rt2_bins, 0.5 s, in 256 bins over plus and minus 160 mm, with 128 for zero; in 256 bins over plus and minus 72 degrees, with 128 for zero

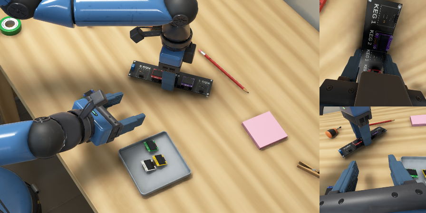R 522 241 909, 43 81 -40, 89 -46 0, 64. L 570 399 867, 0 0 -100, 10 -100 0, 49. Camera 761 -370 1844, -15 56 -81, 93 35 7

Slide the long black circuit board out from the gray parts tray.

0 128 128 128 128 128 128 81 128 106 129 128 128 169 146
